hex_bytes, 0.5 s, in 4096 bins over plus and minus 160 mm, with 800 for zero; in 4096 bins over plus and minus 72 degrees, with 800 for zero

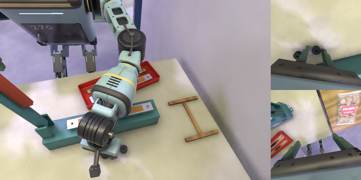R -457 394 374, 0 100 0, -100 0 -8, 110. L -80 616 187, 1 100 0, -97 1 26, 43. Base. Camera 636, 3 79 61, 100 -4 0

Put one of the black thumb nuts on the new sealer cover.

8008008008008008000007F580683C7FD801791F9F800800800
